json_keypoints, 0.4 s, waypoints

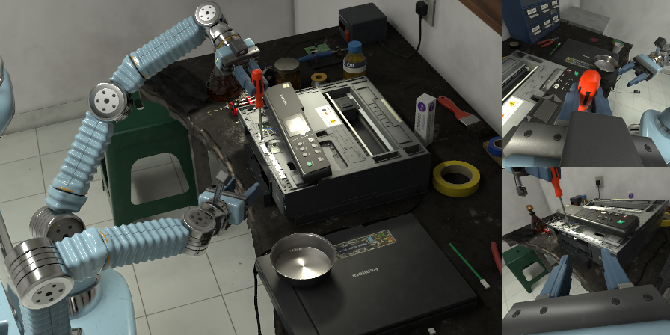R 508 3 168, 57 79 -24, 81 -59 0, 48. L 592 221 282, 31 -87 -39, -94 -33 0, 24. Camera 339 -1365 1298, 11 78 -62, 98 -19 -7
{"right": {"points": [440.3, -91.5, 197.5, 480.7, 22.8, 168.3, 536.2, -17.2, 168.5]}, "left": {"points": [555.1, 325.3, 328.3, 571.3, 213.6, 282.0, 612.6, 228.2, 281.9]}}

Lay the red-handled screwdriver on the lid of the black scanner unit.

{"right": {"points": [426.5, -101.9, 226.8, 461.1, 15.0, 200.3, 518.6, -22.0, 200.4]}, "left": {"points": [539.9, 310.0, 347.6, 570.7, 201.0, 306.7, 589.3, 208.9, 304.6]}}
